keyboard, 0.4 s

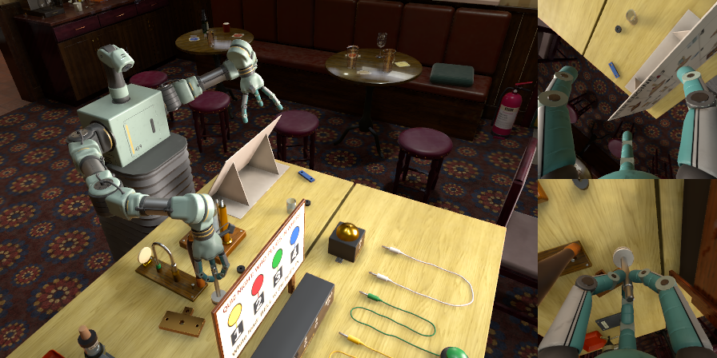R -189 922 787, 11 99 -12, 24 -14 -96, 8, tips 0 -11 146, 9 6 146, -12 7 146. L -52 722 1448, 31 94 -11, -78 19 -59, 142, tips 0 82 147, 71 -41 147, -71 -41 147. Base. Camera 1085, -2 59 81, 100 3 0

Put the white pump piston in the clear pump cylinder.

R> a7 r95 w41 z3 thumb 0 4 -3 index -6 -4 -6 middle 5 -3 -6
